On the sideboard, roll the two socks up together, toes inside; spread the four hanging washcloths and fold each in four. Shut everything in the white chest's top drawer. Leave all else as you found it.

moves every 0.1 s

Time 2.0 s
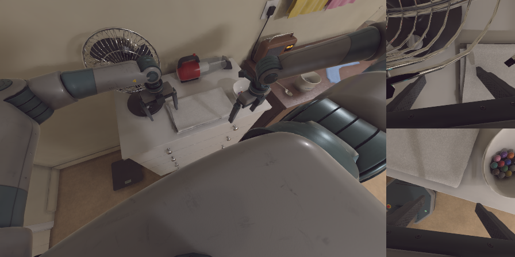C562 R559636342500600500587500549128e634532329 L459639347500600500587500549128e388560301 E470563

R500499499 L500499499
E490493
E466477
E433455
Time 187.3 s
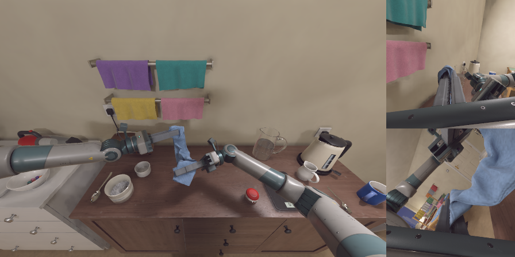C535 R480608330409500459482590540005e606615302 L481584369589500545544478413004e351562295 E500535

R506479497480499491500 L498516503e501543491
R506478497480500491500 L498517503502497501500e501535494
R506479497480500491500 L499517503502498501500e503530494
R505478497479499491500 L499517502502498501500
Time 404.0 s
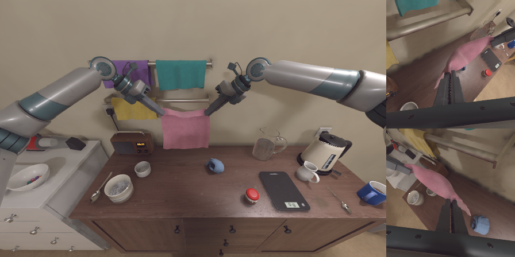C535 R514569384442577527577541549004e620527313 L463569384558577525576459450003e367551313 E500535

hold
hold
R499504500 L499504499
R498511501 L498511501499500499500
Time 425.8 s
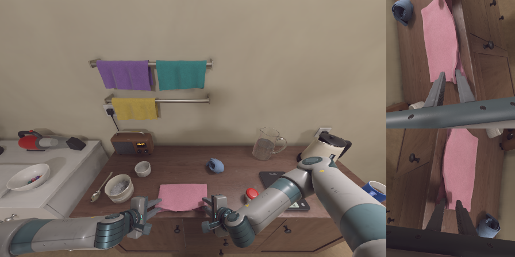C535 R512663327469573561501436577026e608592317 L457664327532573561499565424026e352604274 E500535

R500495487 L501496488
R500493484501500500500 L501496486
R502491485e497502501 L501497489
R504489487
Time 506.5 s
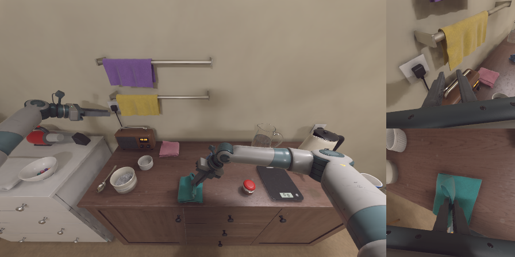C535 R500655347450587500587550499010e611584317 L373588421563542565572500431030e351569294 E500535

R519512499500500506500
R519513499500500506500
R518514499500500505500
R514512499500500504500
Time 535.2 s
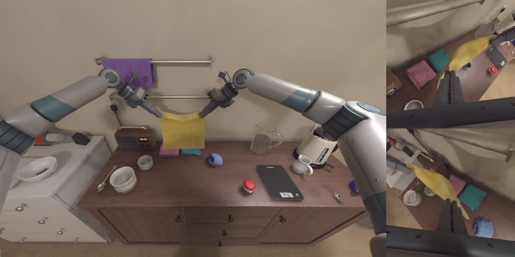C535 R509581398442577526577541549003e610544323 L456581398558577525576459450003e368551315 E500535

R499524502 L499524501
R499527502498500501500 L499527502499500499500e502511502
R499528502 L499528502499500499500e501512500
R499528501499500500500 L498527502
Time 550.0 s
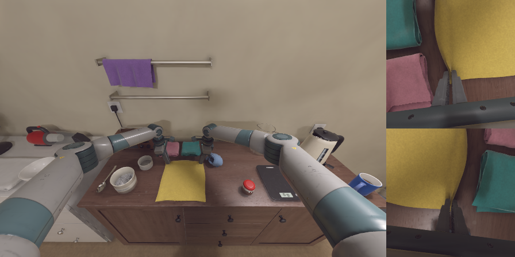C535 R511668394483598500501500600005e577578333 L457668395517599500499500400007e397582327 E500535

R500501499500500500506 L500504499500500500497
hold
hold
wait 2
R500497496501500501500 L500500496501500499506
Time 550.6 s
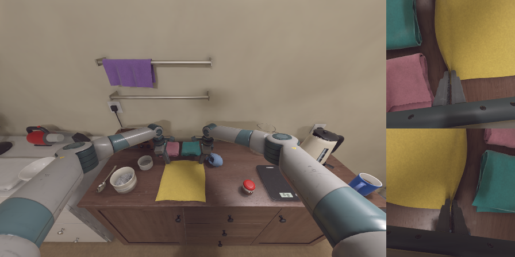C535 R511668394483598500501500600005e577578333 L457668395517599500499500400005e397582327 E500535

R500493493502500501500 L500496493502500499500
R501487490503500501500 L500490489502500499500
R500482487503500501500 L500484485503500499500
R500480484503500501500 L500480483503500499500
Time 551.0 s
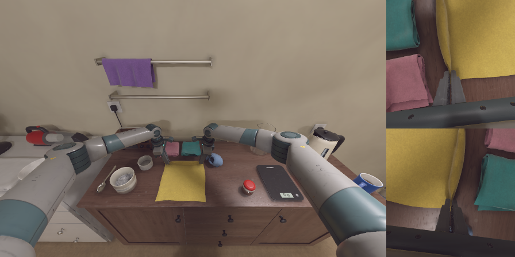C535 R511664390482598504501497600005e583576331 L457664391518598503499503400004e392581325 E500535

R500481482504500501500 L500480483504500499500
R501482482504500501500 L500482483504500498500
R500483482504500501500 L500483483504500498500
R500483482504500502500 L500483482504501499500
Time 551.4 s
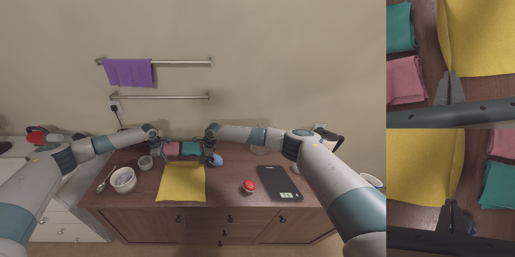C535 R511657384481598509501491600005e591572330 L456658385520598508499508400004e383578321 E500535

R500484482504499502500 L500483482504501499500
R500485481505499502500e516491496 L500484481505500499500
R500486480505500501500 L500486480505500498500
R500488479506500501500 L500488479506500498500e482496488
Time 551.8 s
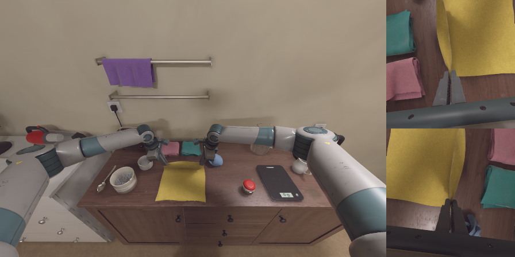C535 R511652378479597515501485599005e597568328 L456652378521597514499515401004e376576317 E500535

R500490478506500501500 L499490478506501498500
R500491478507499502500 L500491478507501499500
R500492478507499502500 L500492477507500499500
R500492478507499502500 L500492477507500499500
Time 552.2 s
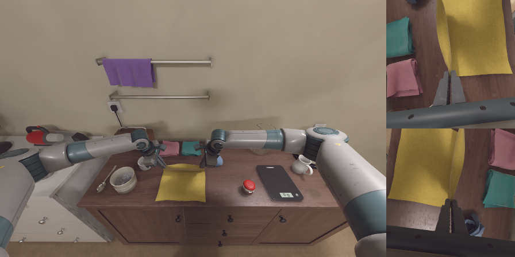C535 R510649370477594524501476597005e603567326 L456650371523595523499524403004e369575312 E500535

R500493477506500501500 L500493477506500498500
R500495477507500501500 L501495478507501498500
R500499477507500501500 L500499478508501498500
R500502477508499502500 L500502478508501499500
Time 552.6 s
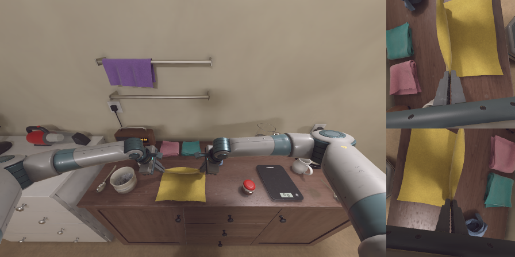C535 R510648362476592532501468595005e608568324 L456649363525592531499532405004e363576306 E500535

R500504477508499502500 L500504478508500499500
R500504478508499502506 L500504478508500499500
R500504478508500501500 L500505477508501498500
R500505478509500501500 L500505477508501498500
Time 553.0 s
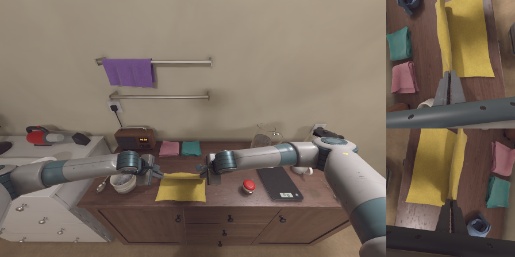C535 R510649355474588541501458591005e611574321 L455650355527588540499542409004e358580300 E500535

R500506478509499501500 L500506478508501498500
R500509479508499501500e503519493 L500508479508501499500
R500511480507499501500e501518494 L500510480507501499500
R500512481506500502500 L501512481507500499500
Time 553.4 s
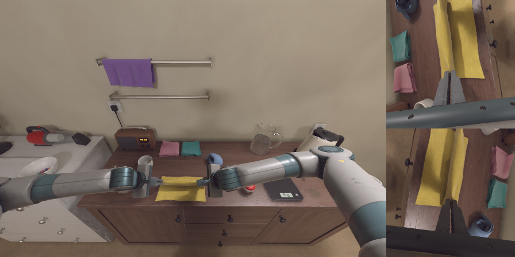C535 R510653348472583549501449586005e612581319 L455654348529583548499550413004e355585294 E500535

R500513481506500501500 L500513482507500499500
R500513482507499501500 L500513482507500499500
R500513482507499501500 L500513482506501499500
R501515481 L500514482504501499500e496510487
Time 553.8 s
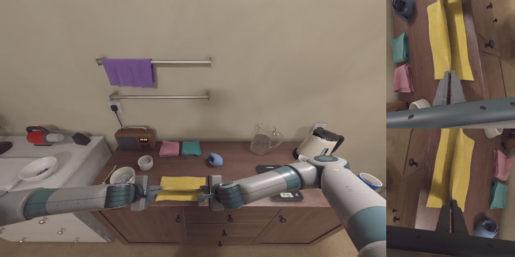C535 R510658341471578555501443582005e612589315 L455659342531579554499557418004e353591288 E500535

R501516483501500501500 L500515483
R501514486 L500514486500501499500
R500511490499499501500 L500511489
R500506493 L500506493499500500500
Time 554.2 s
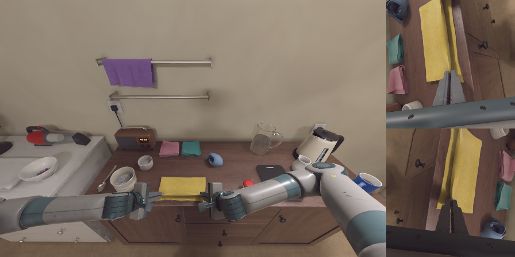C535 R509663337470578554501443582005e612595312 L455664338532578554499557418004e352594284 E500535

hold
hold
hold
R501496500500500500522 L500496499500500500522
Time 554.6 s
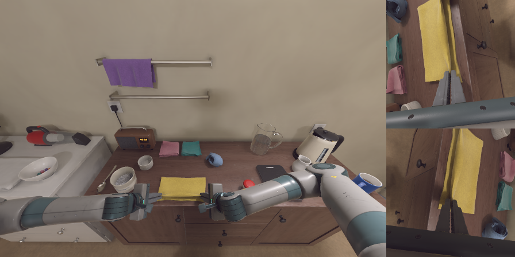C535 R509663336469578554501443582005e612595312 L455664337532579553499556417006e352594284 E500535

R501493500 L500494499
L500494500
L501496500
hold
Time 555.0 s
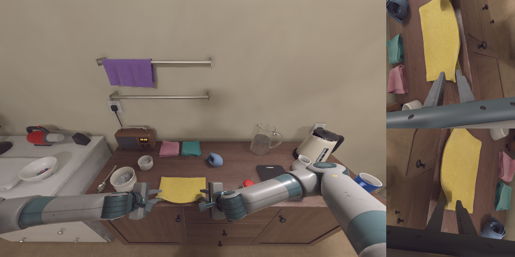C535 R510662337469578554501444583027e613594312 L455663337532579553499556417026e352593284 E500535

R500499499 L501499499
hold
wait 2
R502498496 L499498496
R503497493 L498497493
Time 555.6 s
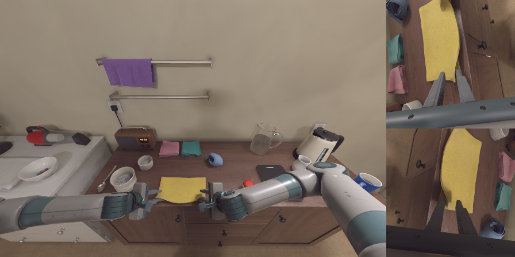C535 R510662336469578554501444583027e613594312 L454662337532579553499556417026e352593284 E500535

R505496489501500501500 L497495489501501499500
R505495486 L496494487
R507493486499499502500 L494492486500502498500
R508491488497498503500 L493491488498502497500
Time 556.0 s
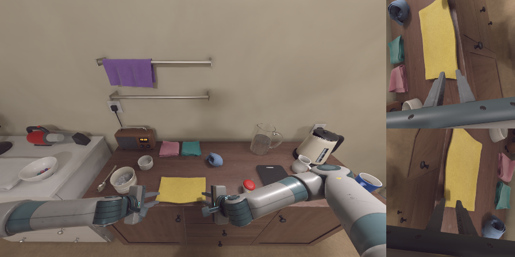C535 R512660332468578553501444583027e615595310 L452660333534578553499557418026e349592280 E500535

R509489491496498504500e519483494 L492489490495502496500
R509489492495498504500e519481495 L492488492494502496500
R507490494495498503500 L493489494495502497500
R505492495496498503500 L495492496496502497500
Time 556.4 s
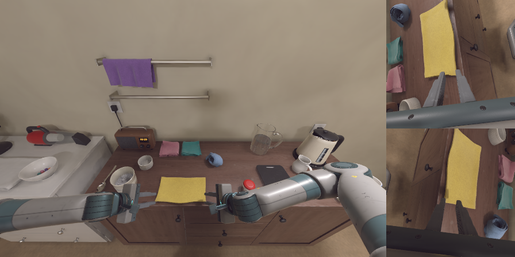C535 R514656329463579548501449586027e621589308 L450657330538579547499551414026e344585277 E500535

hold
R502497498 L500497499
hold
hold
hold
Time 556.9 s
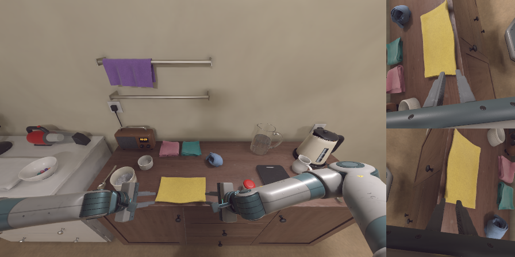C535 R515655329461580547501450586027e624587307 L449656330540580545499550413026e343583276 E500535

R500497503499500499512 L500492506500500499504
R499495509 L500482514500499498500
R498492515498501498500 L500471524500498497500
R498490519497501497500 L500464530499497496500
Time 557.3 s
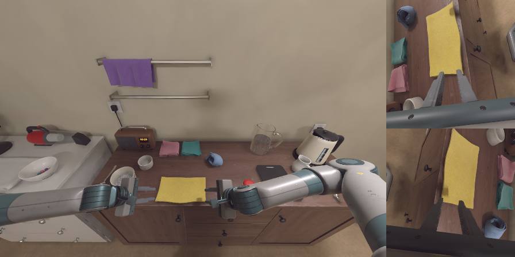C535 R515654332463581546501451587039e623585309 L449651335541579546501550413030e343580277 E500535

R497488521497501497500 L499459534499496495500
R495489520496502497500 L497457534499496495500
R492492515495505498500 L491459530499496494500e497475503
R489494511493510498500 L486460526499496493500
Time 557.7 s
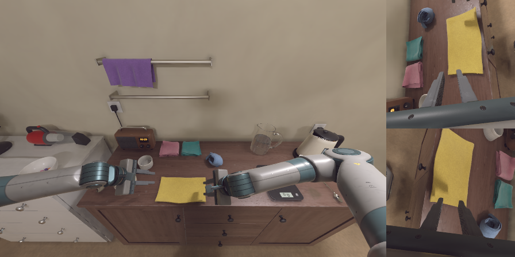C535 R513651339467584543502456590039e618578315 L448636347544577546508548413030e342572280 E500535

R486497507492514499500 L479461525499495492500
R483497505491516499500 L476460524499494492500
R481498504490517498500 L474459524499494491500
R481498503490517498500e463499520 L473458524498494491500
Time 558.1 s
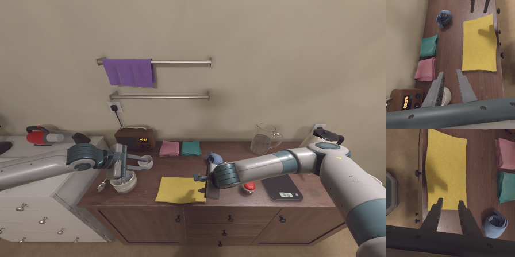C535 R507650342476589538519466592039e607579322 L440622356548573548519545413030e339564274 E500535

R481499504490517498500e464499518 L473458525498494491500
R482499503490517499500e466499515 L473458524499494491500
R481499503491517499500 L473459524499494491500
R481498502491517499500 L473459524499495492500
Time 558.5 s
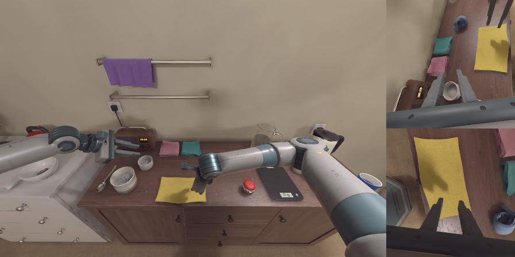C535 R500650343485594531538477590039e595579328 L430608365553569550531540413030e336559269 E500535

R481498502490516499500 L473458524499495492500
R481498502490516499500 L473458524498494492500
R480499502490516499500 L474459525498494491500
R480499502491517499500 L474459525499494491500
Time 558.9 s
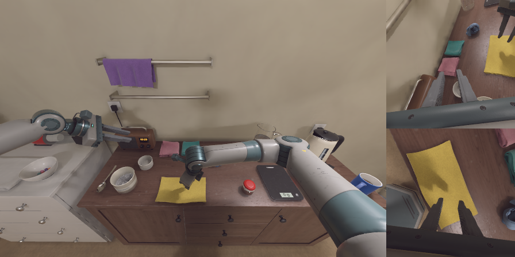C535 R493650344491597521556487582039e583580331 L420593374556564552540534415030e336556268 E500535

R479500502492518499500 L473460526499494491500
R478501502494518500500 L472461527499494492500
R477503502495518500500 L472462528499494492500e504492514
R476504502496518500500 L472463529499494492500
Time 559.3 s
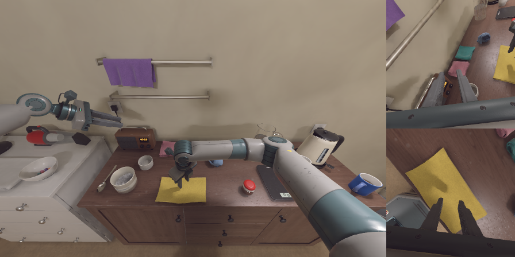C535 R485650346496599513573494568039e572582333 L409579385559559555550527417030e337554270 E500535

R475505501497519500500 L472463530499494492500
R475504501497519501500 L472463530498494492500
R475504501497519501500 L472464530498494492500
R476504501497519501500 L473464530499494491500
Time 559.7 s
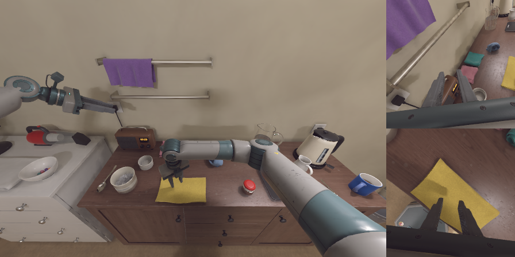C535 R475652347498600509587497549039e561585333 L399566396561554557558519421030e340552277 E500535

R475505501497519501500 L473464530499493491500
R475505502497519501500 L471463530499493492500
R474504502497519501500e469504497 L472463530499494492500
R475505501497519500500 L472463530499494492500
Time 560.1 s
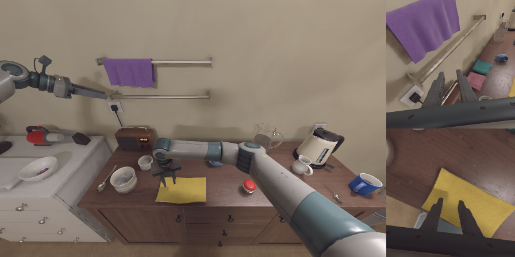C535 R466654348500600505596499527039e551588332 L388553408563549561565511425030e345549286 E500535

R475505501497519500500 L472464530499494492500e522482533
R476505501497518501500 L473465529499493492500
R480503501498515501500 L478470524499494494500
R486501500499511501500 L484477517499496496500
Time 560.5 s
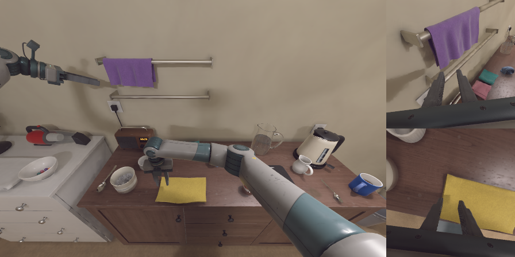C535 R457656348500600500600500505039e541589330 L378541418563543564571502429030e353542296 E500535

R493500499 L492486509
R497500499500503500500 L498493503500498499500
hold
L501499498
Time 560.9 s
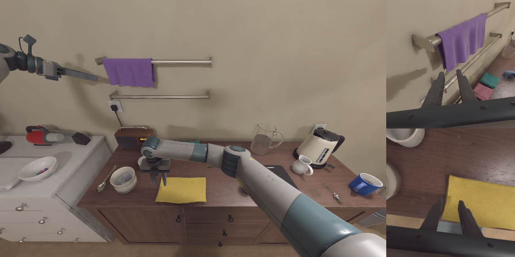C535 R455657348500600500600500499039e538590329 L376538421563542565572500431030e355540300 E500535

hold
hold
hold
R502499499
L502498498
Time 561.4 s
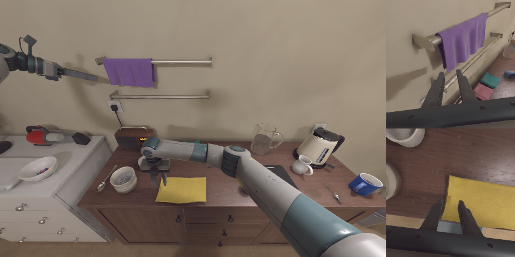C535 R455657348500600500600500499039e538590329 L376538421562542566572500431030e355540299 E500535

hold
hold
R502502499
R502506499500500499500
R502510499500500497500
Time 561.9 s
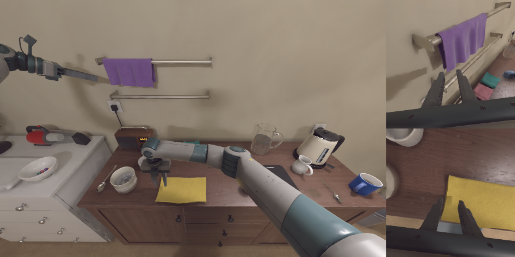C535 R455658349501600500600499499039e538590329 L376538421562542566572500431030e355540300 E500535

R501513498500500496500
R501515498500500495500
R501515498501500496500
R502512498501500497500
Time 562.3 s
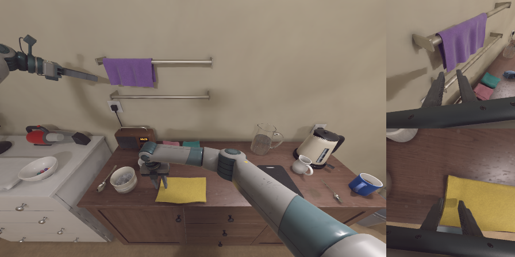C535 R456664348507600500600493499039e534592328 L376538421562542566572500431030e355540300 E500535

R502509498501500498500
R501504499500500498500
hold
hold
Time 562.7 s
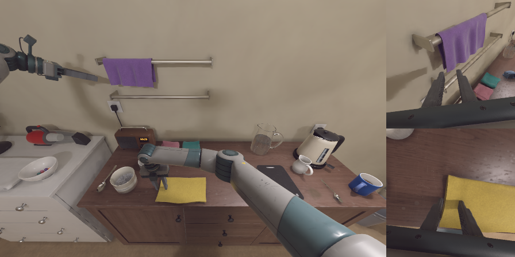C535 R456666348509600500600491499039e532593327 L376538421562542566572500431030e355540300 E500535

hold
R501499499
hold
R501500499
R501501499
R501502499
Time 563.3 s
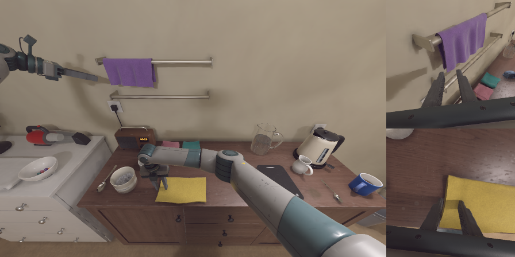C535 R456666348509600500600491499039e532593327 L376538421562542566572500431030e355540300 E500535

R501502499
R501502498
R502502498
R502502499
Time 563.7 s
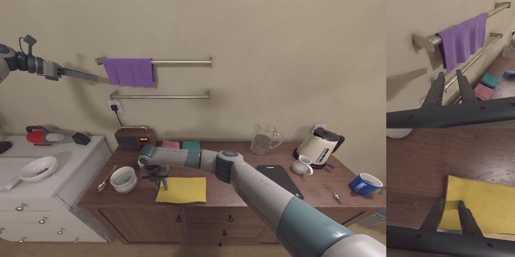C535 R456667348509600500600491499038e532593326 L376538421562542566572500431030e355540300 E500535

R502502499
R501502499
R501502499
L502499499
hold
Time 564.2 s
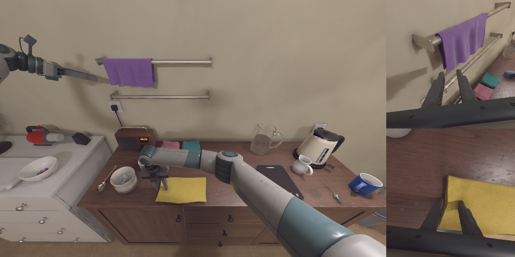C535 R456668348509600500600491499039e532594326 L376538421562542566572500431030e355540300 E500535

hold
hold
R502501499500500501497
R502501499500500501508
R501501499500500501497
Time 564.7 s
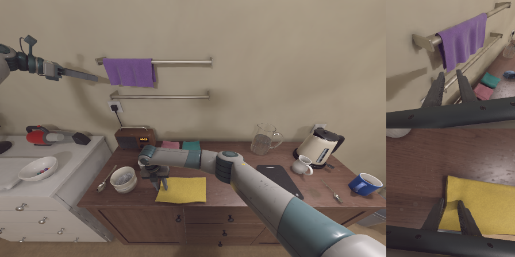C535 R456668348509600500600491499036e532594326 L376538421562542566572500431030e355540300 E500535

hold
R501501499500500500497
hold
R500501499500500501497
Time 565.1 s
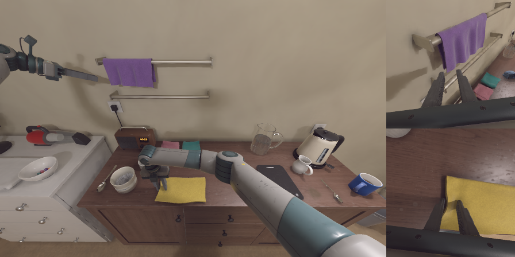C535 R456668348509600500600491499030e532594326 L376538421562542566572500431030e355540300 E500535

hold
R501501499500500501497
hold
R501501499500500500497
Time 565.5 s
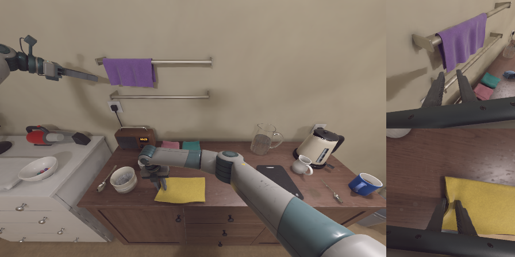C535 R456668348509600500600491499025e532594326 L376538421562542566572500431030e355540300 E500535

hold
R500502499500500501497
R500501499
R500501499500500501497
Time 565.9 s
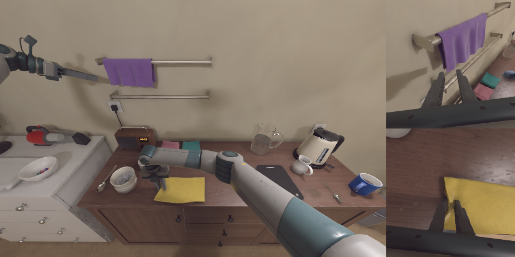C535 R456668348509600500600491499020e532594326 L376538421562542566572500431030e355540300 E500535

hold
R500501499500500500497
hold
R500501498500500501497
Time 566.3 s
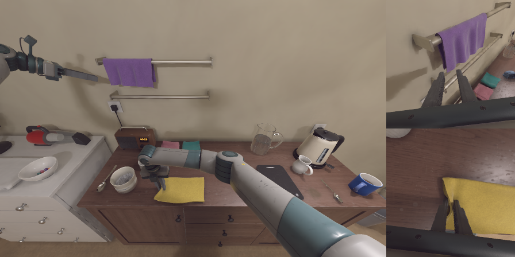C535 R456668348509600500600491499015e532594326 L376538421562542566572500431030e355540300 E500535

hold
R501502499500500501497
hold
R501501499
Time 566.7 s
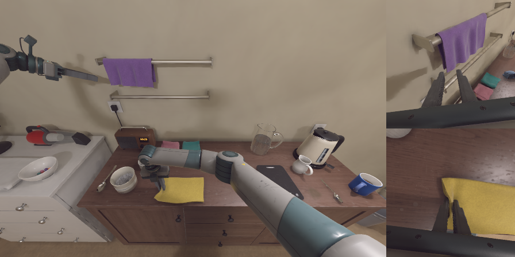C535 R456668348509600500600491499011e532594327 L376538421562542566572500431030e355540300 E500535

hold
hold
R501501499500500500497
hold
R501501499500500500497
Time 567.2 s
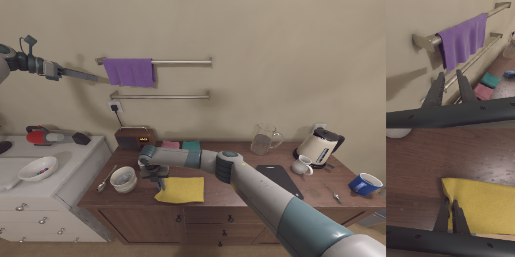C535 R456668348509600500600491499009e532594326 L376538421562542566572500431030e355540300 E500535

hold
hold
R501499499
R504496499500500501500
R506494499500500502500
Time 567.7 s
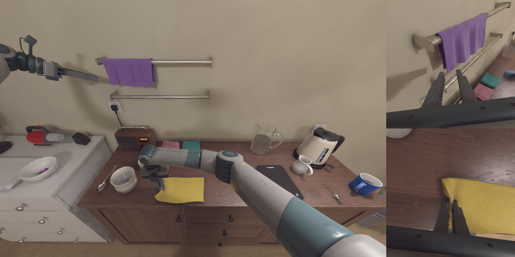C535 R456667348509600500600491499007e532594327 L376538421562542566572500431030e355540300 E500535

R510489499500500503500
R512484498500500504497
R515482499500500504500
R516482499500500504500
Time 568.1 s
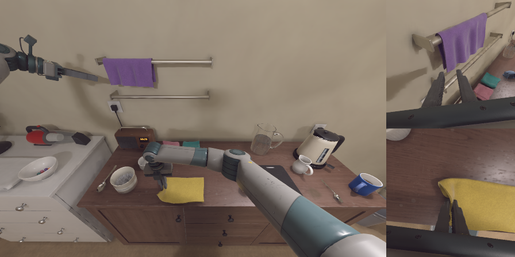C535 R460663348504600500600496499007e540593328 L376538421562542566572500431030e355540300 E500535

R517482499500500504500
R517482499500500504500
R517483499500500504500
R517484499500500505500
